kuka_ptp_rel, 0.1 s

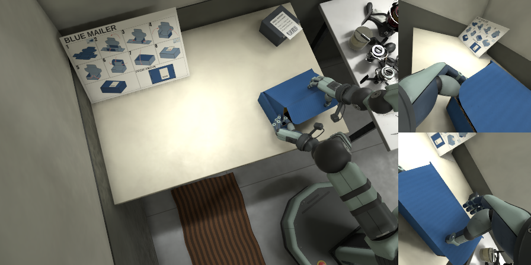R joints 131 -9 34 102 36 10 15, 549 -27 171, 9 -1 -100, 100 0 9, 73, tips 13 -6 103, 18 79 105, 3 79 105, -11 80 102. L joints 100 0 36 103 70 62 122, 568 109 110, 79 -47 -38, -45 -88 14, 0, tips 11 -32 105, 17 -43 106, 3 -44 105, -9 -34 100. Torso joints 759. Base. Camera 413 586 1291, 23 -16 -96, -59 -81 -1

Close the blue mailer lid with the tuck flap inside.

R: PTP_REL {A1 0.10, A2 0.11, A3 0.08, A4 -0.23, A5 -0.19, A6 -0.69, A7 -0.29}
R: GRIP(73.5)
L: PTP_REL {A1 -0.01, A2 0.00, A3 0.02, A4 0.01, A5 0.05, A6 0.01, A7 0.04}
